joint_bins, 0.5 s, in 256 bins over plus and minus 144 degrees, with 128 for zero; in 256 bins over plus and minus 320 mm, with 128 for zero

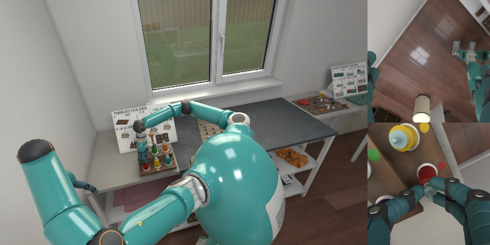R joints 109 29 -80 78 95 -81 -45, 508 52 98, 0 8 -100, -46 89 7, 6, tips 0 -13 145, 12 9 146, -12 11 146. L joints 67 128 -30 102 -55 104 -79, 316 484 358, 0 0 -100, 0 -100 0, 126, tips 0 75 145, 12 -74 147, -12 -74 147. Torso joints 435. Base. Camera -195 528 892, 52 -65 -56, -80 -60 -6

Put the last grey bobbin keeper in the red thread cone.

128 128 128 128 128 128 128 26 128 125 129 128 131 129 128 131 129 128 128 128 128 128 128 128 255 128 128 128 128 128 128 128 128 128 128 128 128 128
